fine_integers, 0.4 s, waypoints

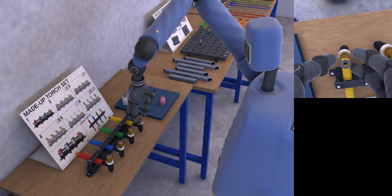R 573 30 87, 0 2 -100, 10 99 2, 27, tips 0 -24 176, 15 26 178, -15 25 178. Base. Camera -79 963 998, 45 -68 -58, -86 -52 -5
57275,3025,8668,-1600,-31367,-250,2717,0,-2414,17614,1517,2610,17754,-1517,2496,17788,0,0,0

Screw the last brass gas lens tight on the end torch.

57446,3128,8868,10220,-29662,-180,2689,0,-2453,17603,1517,2431,17833,-1517,2396,17788,11,57,0
